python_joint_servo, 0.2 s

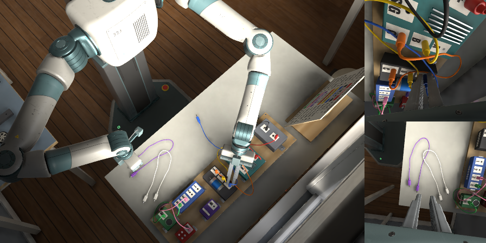R joints 101 64 -112 132 -94 78 -21, 441 -319 211, -1 0 -100, 100 -1 -1, 22. L joints 76 16 -105 73 82 -32 0, 738 -65 69, 29 -51 -81, 87 49 0, 10. Torso joints 801. Base. Camera 937 -374 1589, -33 21 -92, 68 73 -7
right.servo_j([1.765, 1.114, -1.956, 2.307, -1.646, 1.357, -0.375])
right.gripper.move(0.022)
left.servo_j([1.329, 0.272, -1.830, 1.269, 1.434, -0.561, -0.001])
left.gripper.move(0.010)
torso.move(0.801)
base.move(0.000, 0.000, 0.000)

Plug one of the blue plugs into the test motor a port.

left.servo_j([1.327, 0.271, -1.829, 1.263, 1.441, -0.562, -0.010])
left.gripper.move(0.021)
